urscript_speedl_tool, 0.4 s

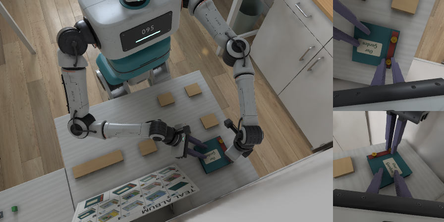R 187 986 275, 75 66 -11, -15 0 -99, 35. L 296 985 259, 0 100 0, 71 0 71, 17. Base. Camera 1024, 3 90 43, 100 -3 0

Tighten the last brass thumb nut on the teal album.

speedl(in_tool([0.000, 0.000, 0.000, 0.00, 0.00, 0.00]), a=5) # right
rq_move(186) # right
speedl(in_tool([0.001, 0.000, 0.000, 0.00, 0.00, 0.02]), a=5) # left
rq_move(176) # left
set_base([0.000, 0.000, 0.000])
